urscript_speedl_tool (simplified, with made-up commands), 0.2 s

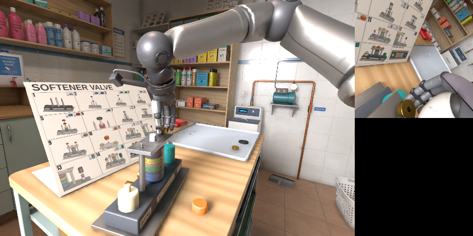R -38 117 443, 0 100 0, 17 0 98, 22, tips 13 19 104, 18 55 106, 3 54 106, -11 55 102. Base. Camera 271, 0 19 98, 100 -3 0

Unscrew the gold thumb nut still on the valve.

speedl(in_tool([0.000, 0.000, 0.000, 0.00, 0.00, 0.00]), a=5)
rq_move(235)
set_thumb([0.002, 0.046, -0.009])
set_index([0.001, -0.017, -0.008])
set_middle([0.005, 0.001, -0.006])
set_ring([0.000, -0.017, 0.000])
set_base([0.000, 0.000, 0.00])
